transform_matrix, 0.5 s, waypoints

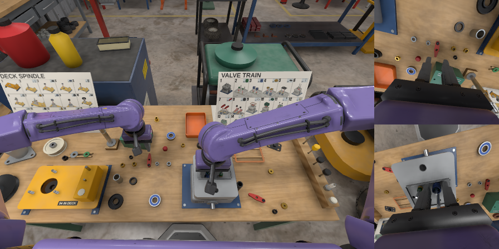R 324 -68 175, 0 0 -100, -2 100 0, 31. L 440 179 131, 0 0 -100, -7 100 0, 28. Base. Camera 124 1 715, 60 1 -80, 1 -100 0
right matrix: -1.000 -0.016 0.000 0.324 -0.016 1.000 0.001 -0.068 0.000 0.001 -1.000 0.175; gripper: 0.031
left matrix: -0.997 -0.074 -0.002 0.440 -0.074 0.997 0.002 0.179 0.002 0.002 -1.000 0.131; gripper: 0.028
base: 0.000 0.000 0.000

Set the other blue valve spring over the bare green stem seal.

right matrix: -1.000 -0.016 -0.001 0.332 -0.016 1.000 0.001 -0.075 0.001 0.001 -1.000 0.231
